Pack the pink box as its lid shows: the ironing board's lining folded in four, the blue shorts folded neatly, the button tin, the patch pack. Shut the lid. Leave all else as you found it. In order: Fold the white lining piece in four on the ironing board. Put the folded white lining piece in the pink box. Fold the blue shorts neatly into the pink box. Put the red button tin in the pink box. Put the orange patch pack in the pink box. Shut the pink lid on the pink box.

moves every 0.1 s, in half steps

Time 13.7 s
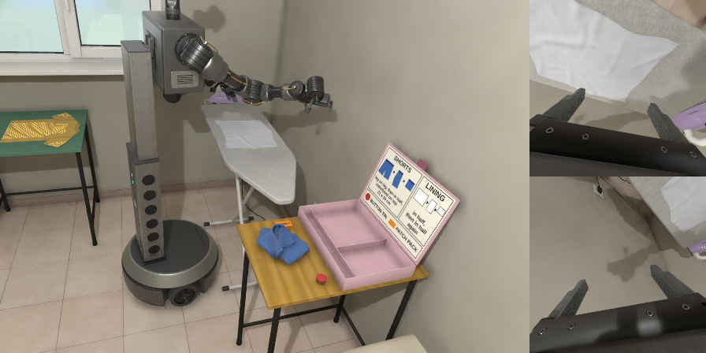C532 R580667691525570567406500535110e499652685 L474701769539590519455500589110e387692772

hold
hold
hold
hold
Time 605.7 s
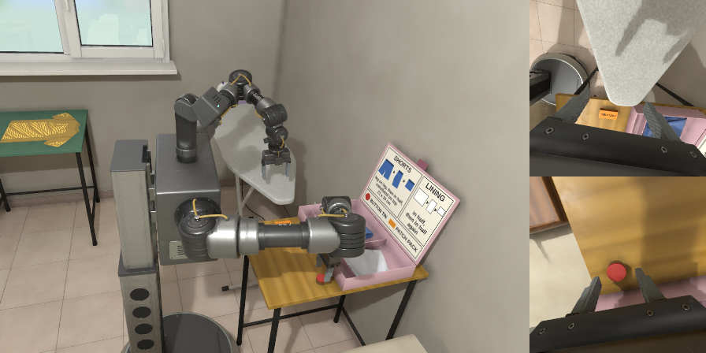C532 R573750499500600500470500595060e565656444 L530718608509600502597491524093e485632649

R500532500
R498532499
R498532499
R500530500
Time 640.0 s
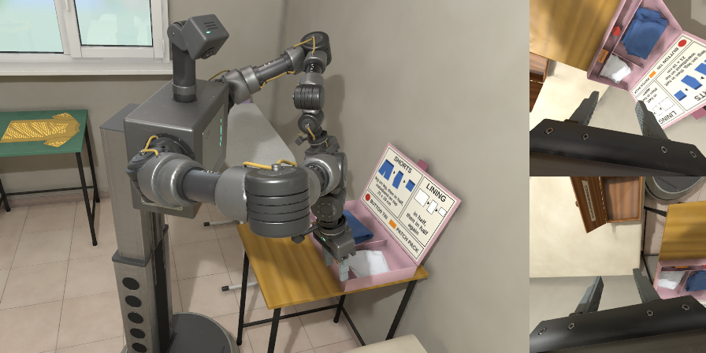C532 R558669423526597498459513590053e510583375 L572666533546588492573467559065e550576590

hold
hold
L538496513503508499500
L573492524506516496496
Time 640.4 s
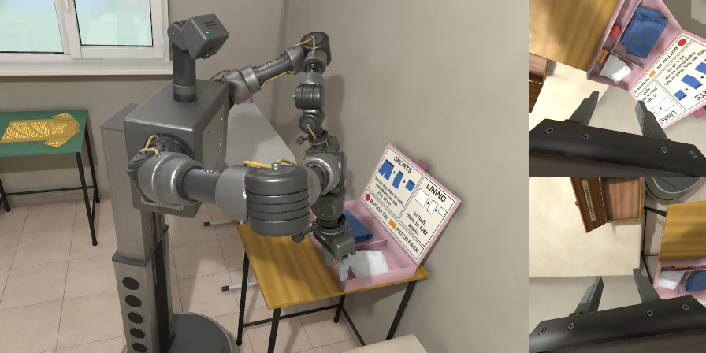C532 R558669424526597498458513590053e510583375 L574666534546588492575466557065e549577593

L588490533507518494500
L587490535507518494493
L588490533506518496500e490516537
L589490532507518494500
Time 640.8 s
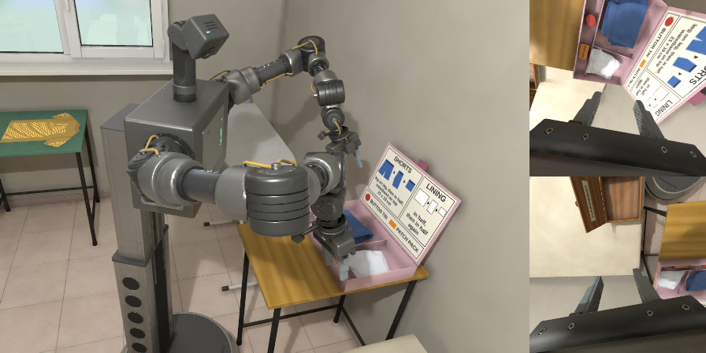C532 R558669424526597498458513590053e510584375 L593664541547587490580462545058e548582603

L588488529507518494500
L588488529507520494495
L587488531507520494500
L586490533507518494500e505508498
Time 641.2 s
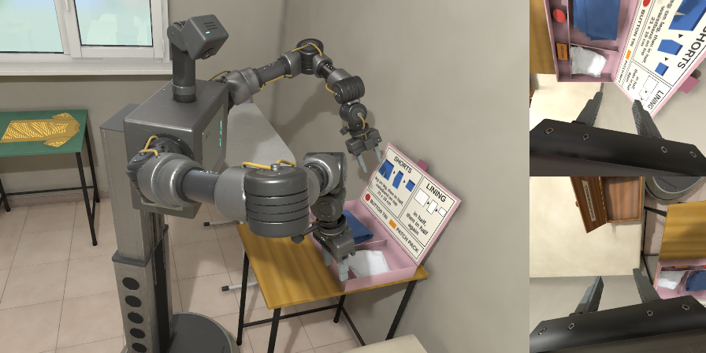C532 R558669423526597498459513590053e510584375 L612662547549586487585457531053e548586606

L584492532502510495500e509508491
L583494531501504494500e510510487
L579496529501502494500
L578496531501500494497
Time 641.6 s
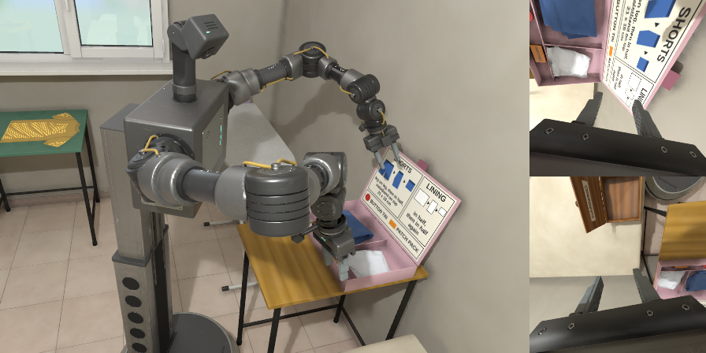C532 R558669424526597498459513590053e510583375 L630660554551585486585453526053e550588603

L578496531500500496500
L578494531498500495500
L578496531498500495500
L579496529501500494500
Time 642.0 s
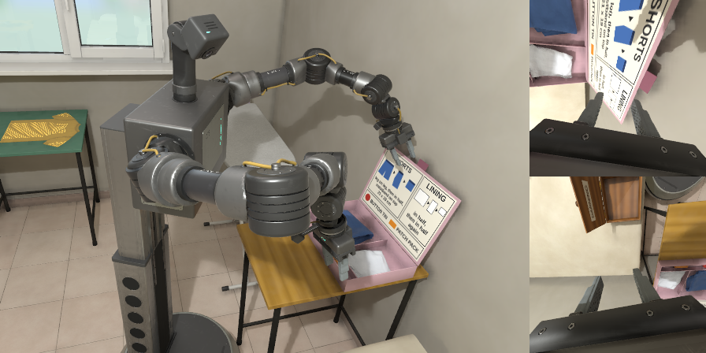C532 R558669424526597498459513590053e510583375 L646660560553583485583451526050e554592597

L581496530500500496500
L573496527500500496500
L545496516
L517498506
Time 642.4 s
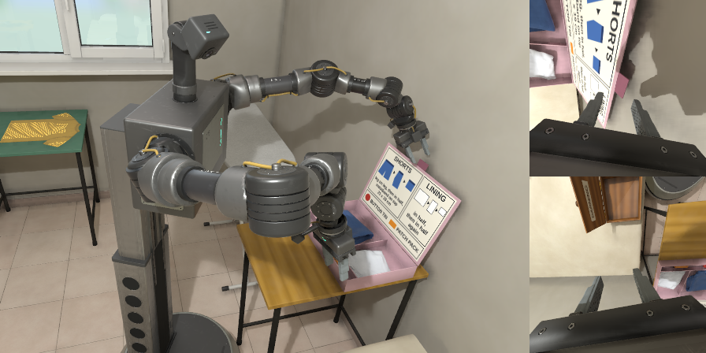C532 R558669423526597498459513590053e510583375 L661659566555582485582449526050e559598584

hold
hold
L498498499
hold
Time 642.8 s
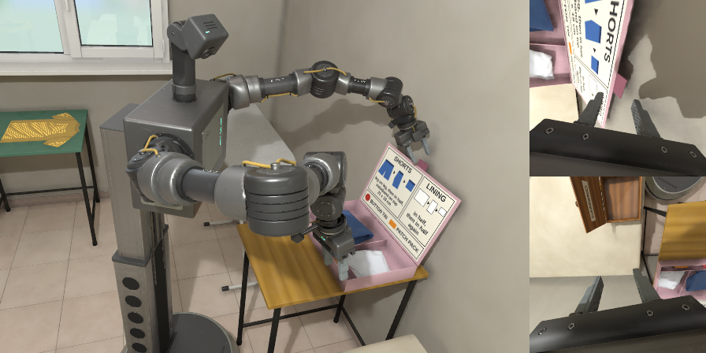C532 R558669424526596498458513590053e510583375 L661659566556582485582449526050e559598583

L505508498500502500496
L512520503
L517530506500500500492
L519534506
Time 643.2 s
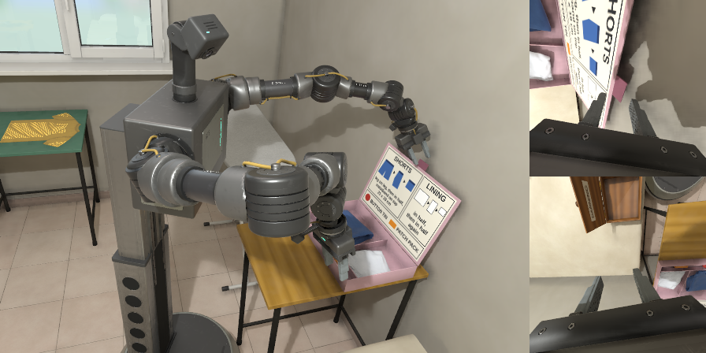C532 R558669424526597498459513590053e510583375 L663662567556582485582449526042e560602579

L519534506500500500497e511540466
L521534507e510550458
L519532506e508554458
L519534506e502540472
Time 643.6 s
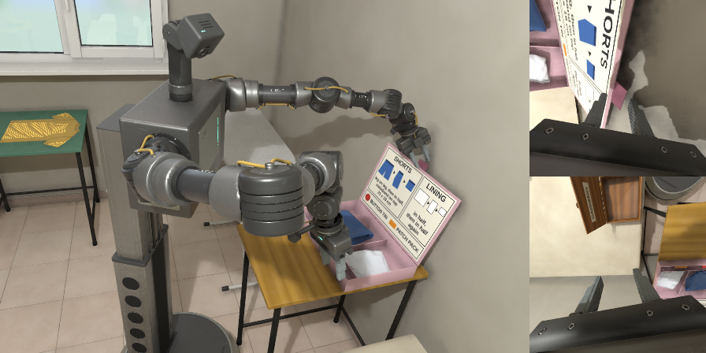C532 R556668423527596499459513590053e510583375 L665665567557581485581448525038e562610572

Le500520489
Le501516494
Le501518494
Le501518494
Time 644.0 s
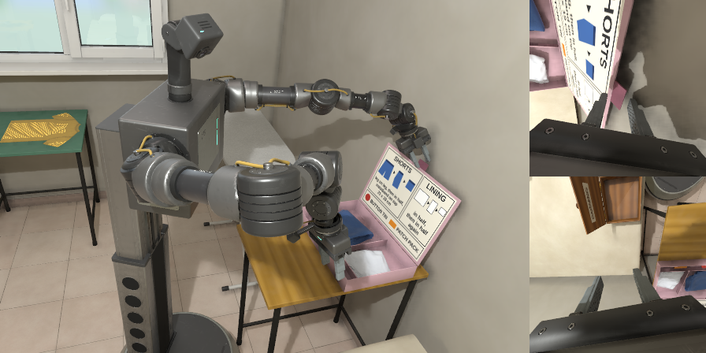C532 R556668423527596499459513590053e510584375 L665665567557581485581447525036e562611571

Le502516495
L506536505498498504496
L487530499498500505500
L468522492499502508488
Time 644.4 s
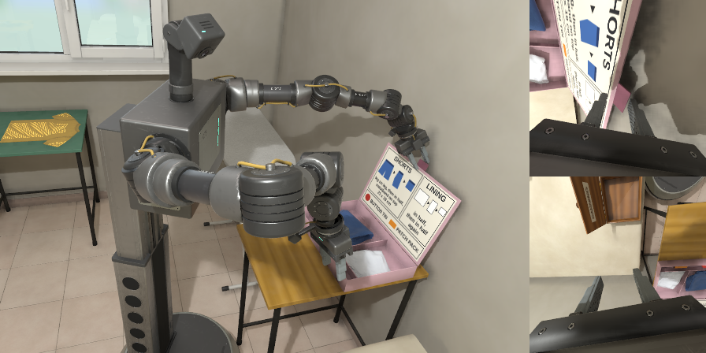C532 R557669423526596499459513590053e510584375 L664668567557581486581448527033e561608577

L452496485
L441490480500502504497
L443484481
L451488482499500502500
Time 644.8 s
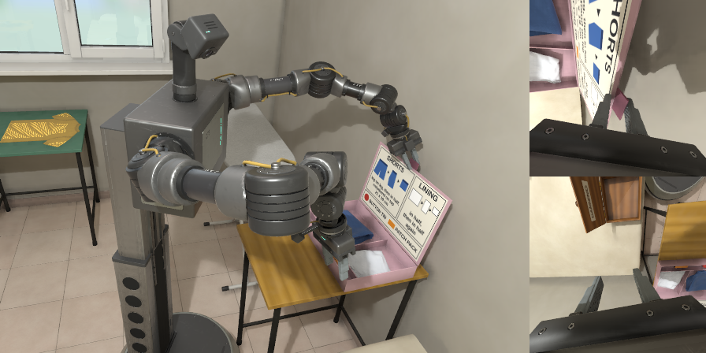C532 R558668424526596498459513590053e510583375 L654667564555582485583450526024e557600592

L458496485498500504500
L458502485498500504496
L448504483498500504500
L438504481498502504497
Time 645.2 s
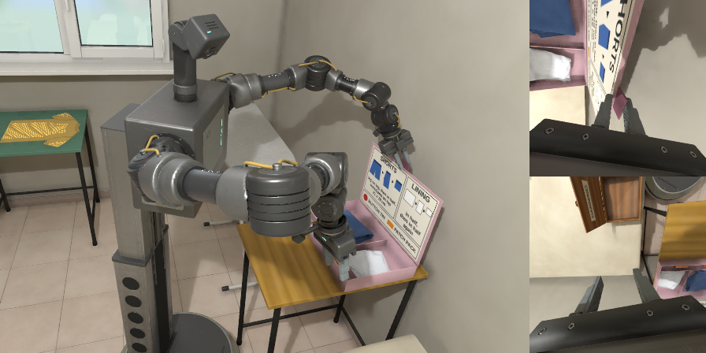C532 R559669424526597498458513590053e510583375 L644667561553583485583452527020e554598601

L435502479
L437504478499500502500
L439512479e484490526
L443518481499500502497
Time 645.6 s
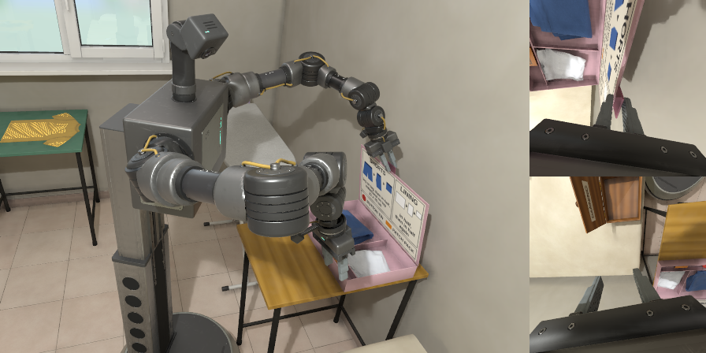C532 R558669424526597498458513590053e510583375 L630668556553584484584452527017e550596608

L441518480
L454512486
L475504493
hold
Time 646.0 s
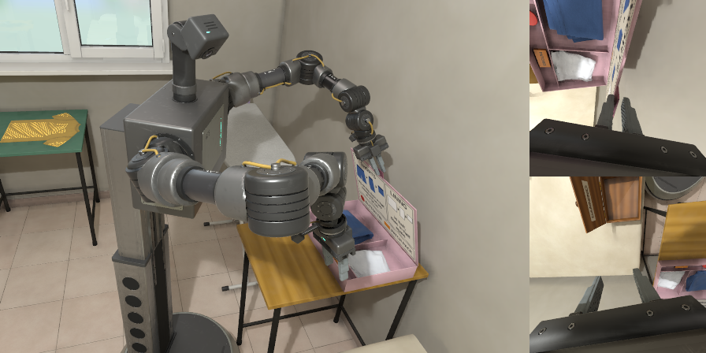C532 R558669424526597498458513590053e510583375 L621671553552584484584453527014e548597611

hold
hold
hold
L477512492501500498500
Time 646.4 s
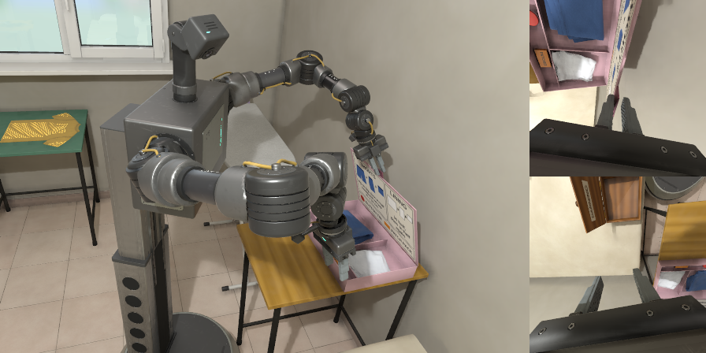C532 R558669424526597498458513590053e510583375 L621671553552584484584453527014e548597611

L454522486502500496500
L442528482502500496500
L443528481502500496500
L447532482502500495500
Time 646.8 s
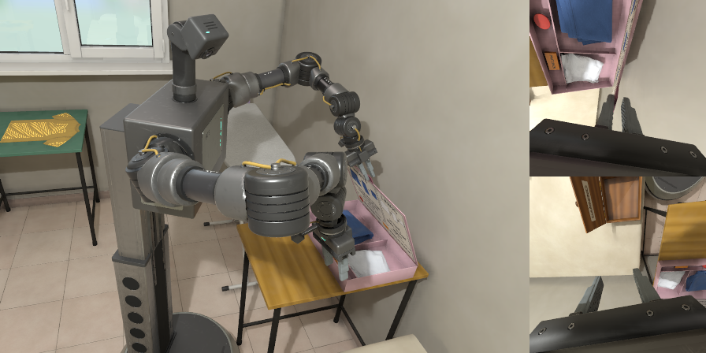C532 R558669424526597498458513590053e510584375 L610676550554583485583450526014e548599613

L448536483501500494500e503510499
L450538484501500494500e507516494
L450538484502500495500e509518491
L452540485503500493500e514526484
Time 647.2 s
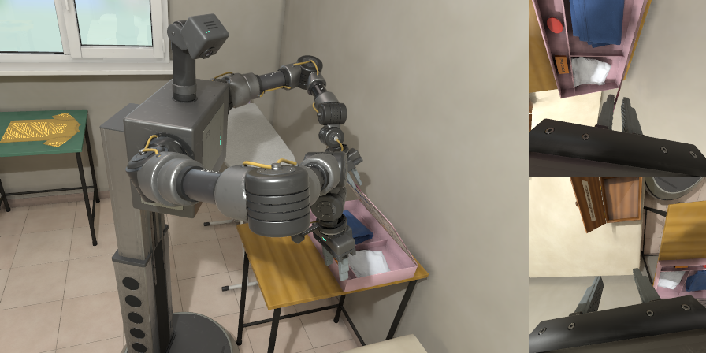C532 R558669424526597498459513590053e510583375 L600684547558580486580446526014e549602612

L456544486504500491503e513524482
L456546485502502490500
L456548485501500492500
L462548487504500491500
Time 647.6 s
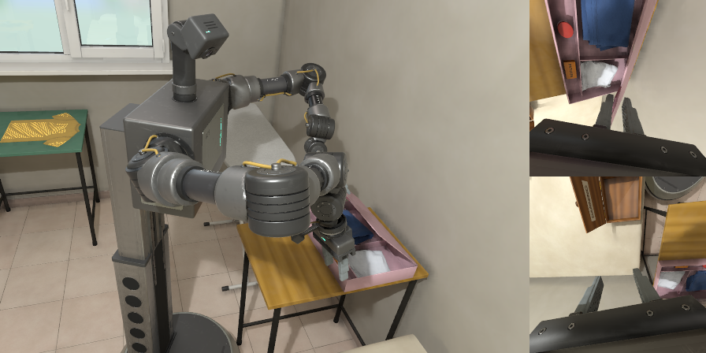C532 R558669424526597498458513590053e510583375 L590694544563576487577441525017e552609608

L464552488505500489500
L466552489503500488500
L466552489503500488500
L469554490503500488503e516552450
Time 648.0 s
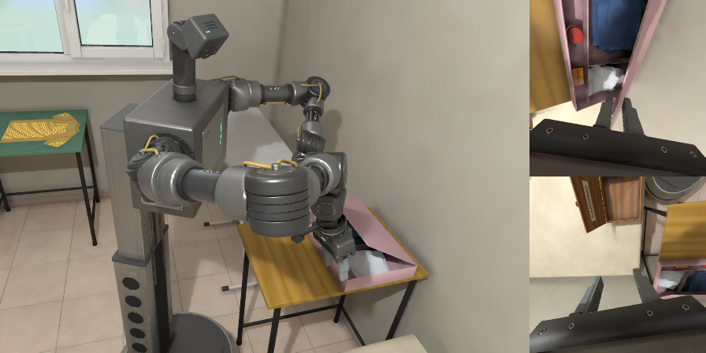C532 R558669424526597498458513590053e510583375 L583705541570571489571434523017e556619599

L471558491505500489500e515558448
L475558493505500489500e507570455
L475558493503500488500e499582469
L480560495503500488500
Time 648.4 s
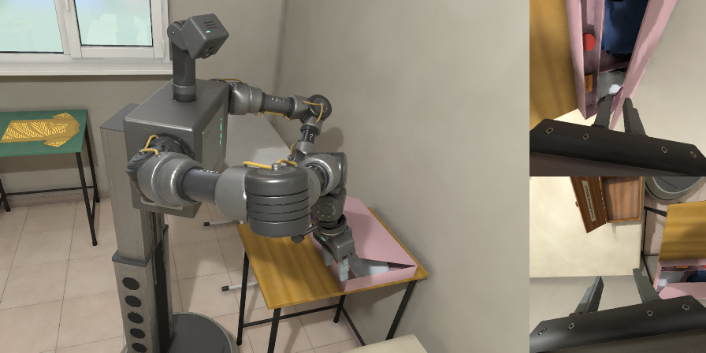C532 R558669423526597498458513590053e510584375 L577717539575565491566427521020e557634590

L485562495503500488500
L485562495505500489503
L485558495504500491500
L488552497503500493500
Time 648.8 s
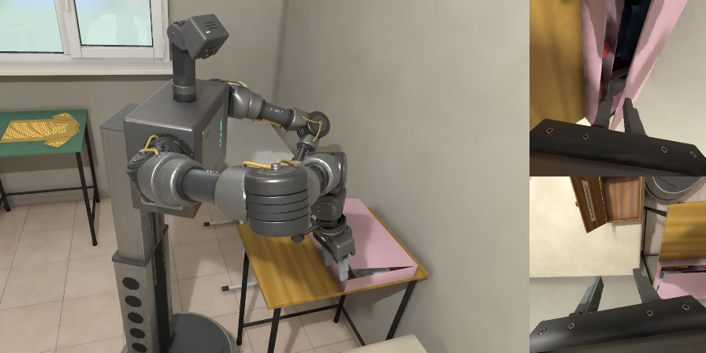C532 R558669424526597498458513590053e510583375 L574730538580559493560422519021e557645580

L495542498501500494504
L494538499502500496500
L494536499502500496500
L496528498
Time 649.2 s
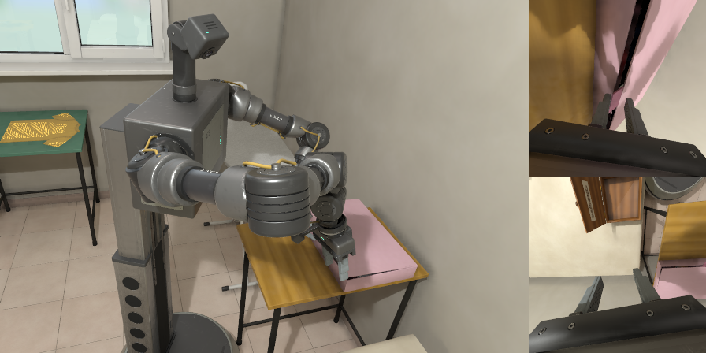C532 R558669424526597498458513590053e510583375 L572739538582556493556419518025e556649570

L500520500501500498500
L499516502
L499516502501500498500
L500516500
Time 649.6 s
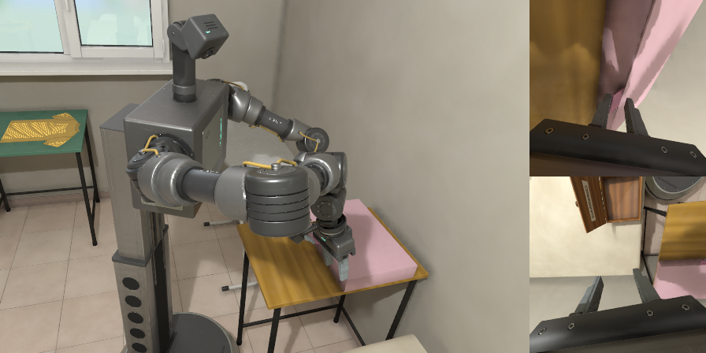C532 R558669424526597498458513590053e510583375 L572743538583555493555418518025e555651566

L500514500501500498503
L500508500
hold
hold
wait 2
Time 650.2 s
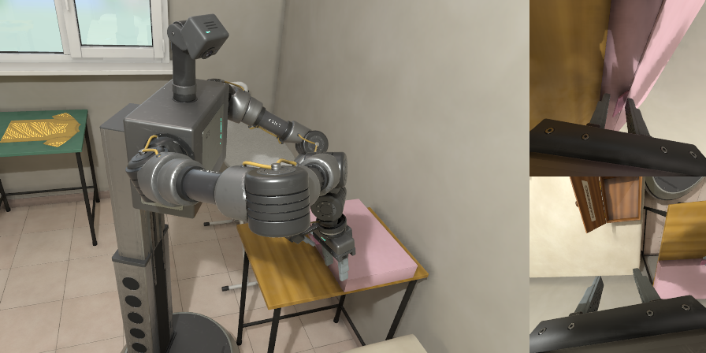C532 R558669424526597498458513590053e510583375 L572745538584554494555418517028e555653564

L486494498
L472488498500500500504
L470486499
L471484500500500500507
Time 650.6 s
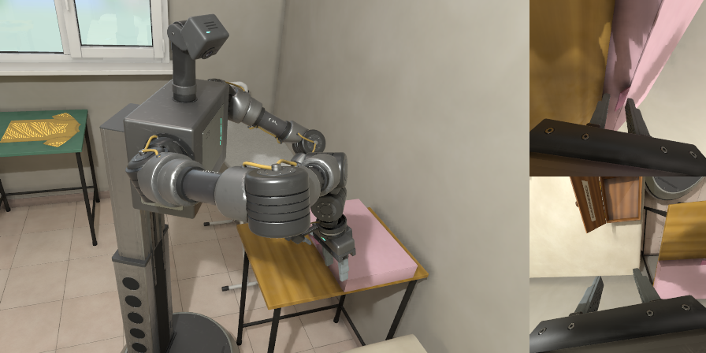C532 R558669424526597498458513590053e510583375 L568743538584555494555418517032e553656572

L470484498e479530552
L472486498e477530545
L481490498
hold
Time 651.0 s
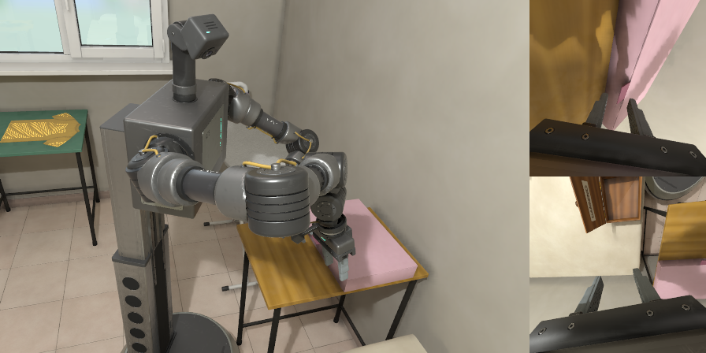C532 R558669424526597498458513590053e510584375 L563740538583555494555418517035e549662582

hold
hold
hold
L488488497498500505514
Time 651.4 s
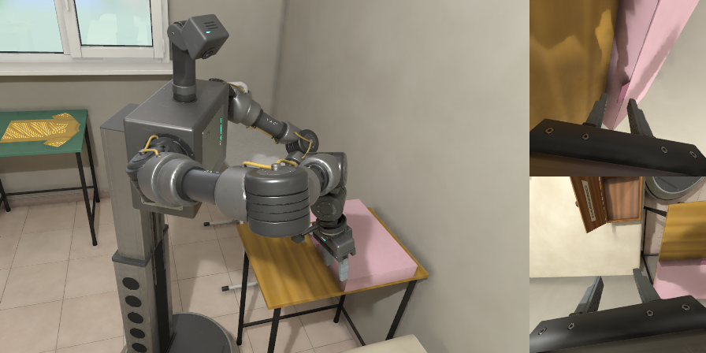C532 R558669424526597498459513590053e510583375 L563740537584555494555418517035e549662581

L476474494496500514528
L471468496495500515500
L471468496493500515540
L470468493493500515540
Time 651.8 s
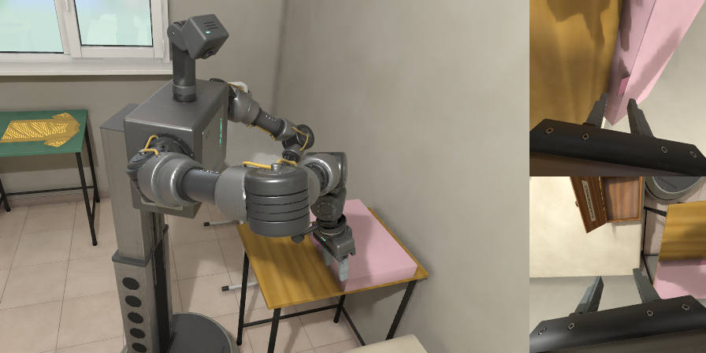C532 R558669424526597498458513590053e510584375 L557734536578563492563425520035e545663593

L471466491495500515540
L478464495495500515540
L483460499494502517535
L486458498493502516500
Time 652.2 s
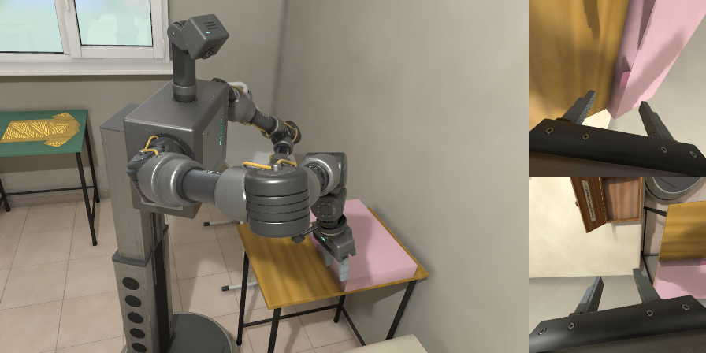C532 R558669423526597498458513590053e510584375 L552727535569572490572434522085e533668610

L488458497493502515514
L491458496494500513500
L493456497494500513500e436540515
L496464500495500511500e462528501
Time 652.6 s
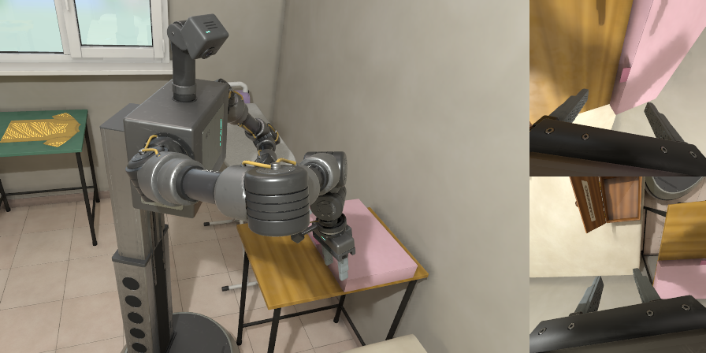C532 R558669424526597498458513590053e510583375 L550718535561579487579443525099e515678620

L500482500
hold
hold
hold
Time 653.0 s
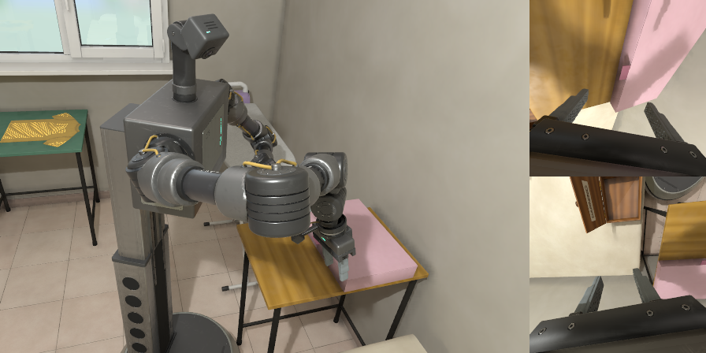C532 R558669424526597498459513590053e510583375 L550716535559580486580445525099e513680619

hold
hold
hold
hold
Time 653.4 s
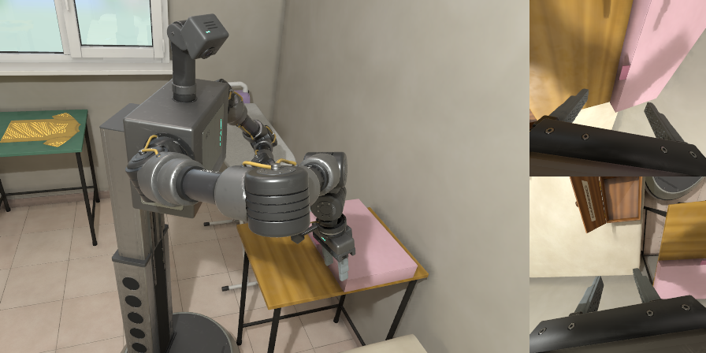C532 R558669424526597498458513590053e510583375 L550716535559580487580445525099e513680619

hold
hold
hold
hold
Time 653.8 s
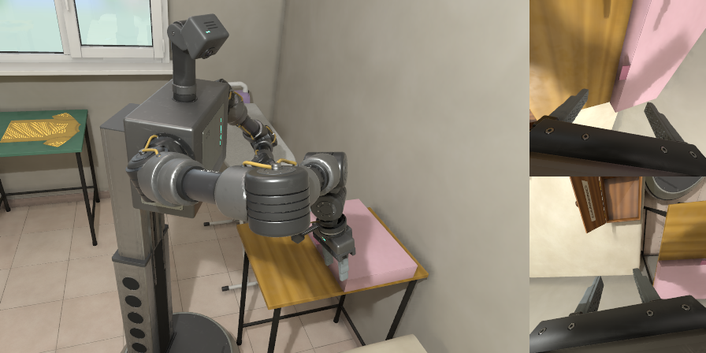C532 R558669424526597498458513590053e510583375 L550716535559580486580445525099e513680619

hold
hold
hold
hold
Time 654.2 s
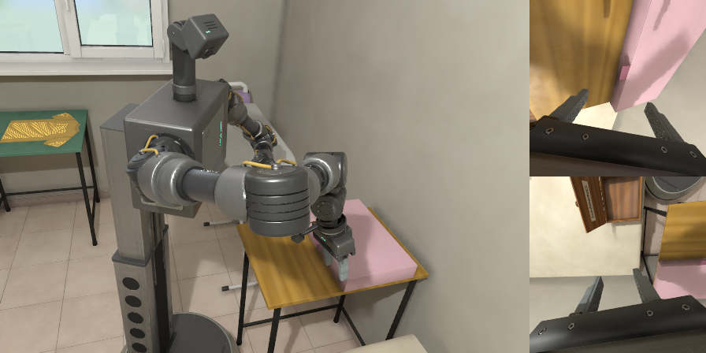C532 R558669424526597498458513590053e510583375 L550716535559580487580445525099e513680619

done
